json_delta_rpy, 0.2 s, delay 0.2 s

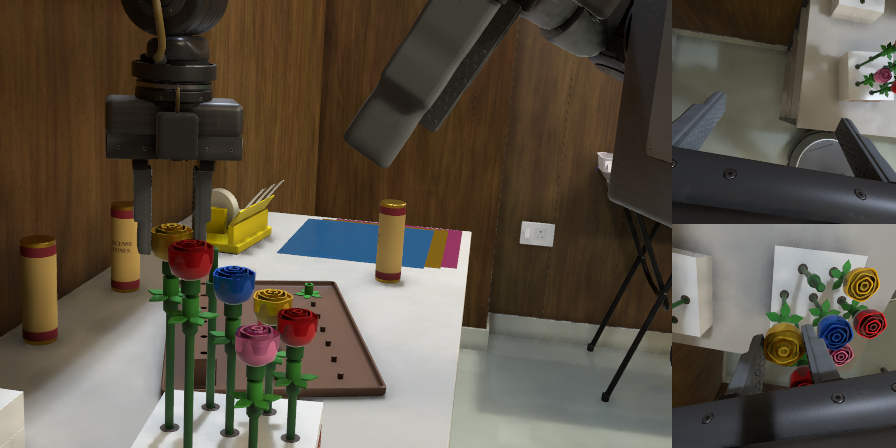R 606 -54 251, 0 0 -100, -100 -7 0, 35. L 508 312 409, 45 -22 -87, -45 -89 0, 110. Base. Camera 617 683 451, -20 -95 -24, -98 19 6

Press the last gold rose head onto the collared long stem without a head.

{"right": {"position": {"x": 0.1, "y": 0.4, "z": 0.2}, "rotation": {"roll": 0.1, "pitch": -0.2, "yaw": 0.0}, "grip": 0.42}}
